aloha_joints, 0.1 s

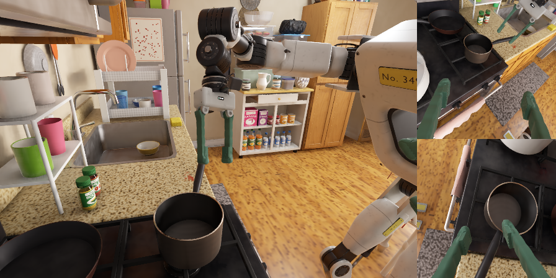R joints 121 14 -76 69 -81 9 -146, 671 -17 1120, 9 44 -89, 91 33 25, 56. L joints 106 78 -46 135 -66 14 -65, 492 279 1227, 48 -59 -66, -71 -70 11, 124. Torso joints 467. Camera 799 453 1371, -21 -90 -39, -97 23 1
[1.857, 1.365, -0.810, 2.361, -1.145, 0.242, -1.135, 1.00, 2.109, 0.247, -1.331, 1.202, -1.406, 0.159, -2.541, 0.45, 0.467]

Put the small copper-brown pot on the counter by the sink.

[1.856, 1.363, -0.811, 2.363, -1.144, 0.240, -1.133, 1.00, 2.161, 0.163, -1.468, 1.084, -1.347, 0.250, -2.617, 0.45, 0.468]
